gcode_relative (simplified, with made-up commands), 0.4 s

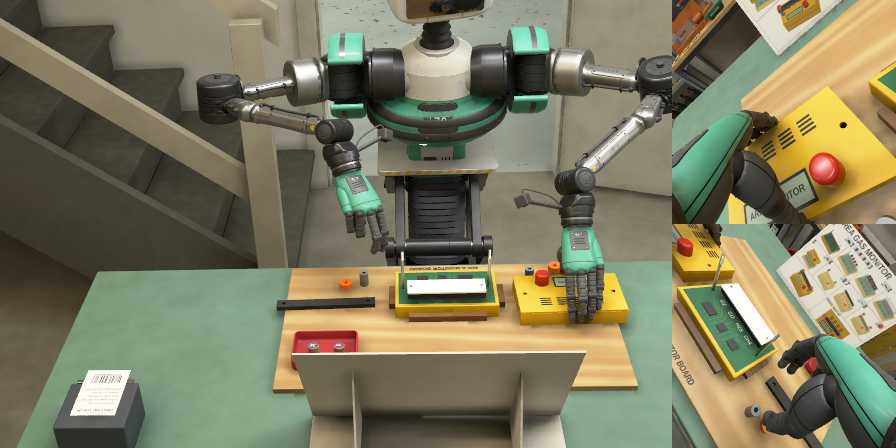R 487 -147 129, 1 1 -100, 89 45 2, 56, tips 15 11 124, 24 82 126, 6 83 126, -10 41 66, -21 39 59. L 564 237 35, 0 0 -100, -100 -2 0, 96, tips 15 22 119, 21 -111 121, 4 -110 123, -13 -110 120, -28 -103 103. Base. Camera 2077 -64 1151, -85 -8 -53, -6 100 -6

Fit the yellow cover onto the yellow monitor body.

T1 G91 G1 X-6.0 Y-11.8 Z-52.5 A0.0 B-0.5 C2.1 S56.1
T2 M100 (thumb) -0.7 1.0 -0.6
